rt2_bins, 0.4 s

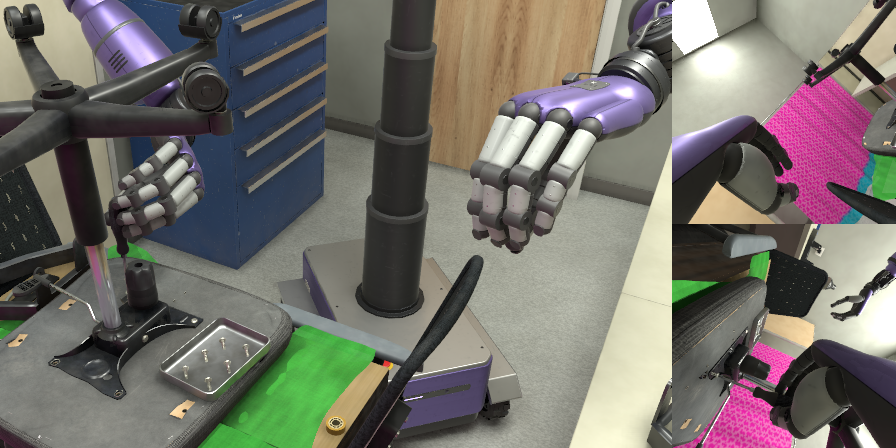R 433 -721 905, 58 -79 -21, 81 57 11, 26, tips 25 55 217, 36 106 219, 7 109 219, -22 104 212, -48 107 191. L 951 -256 1123, 31 -46 -83, -19 83 -53, 30, tips 26 -54 218, 37 -110 219, 7 -110 219, -22 -111 213, -48 -115 191. Camera 1647 -705 1605, -81 26 -52, 29 96 2

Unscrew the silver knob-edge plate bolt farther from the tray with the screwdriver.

0 126 126 128 128 129 187 237 128 128 128 128 128 128 128 128 128 128 128 128 128 128 128 128 128 128 128 128 128 210 128 128 128 128 128 128 128 128 128 128 128 128 128 128 128
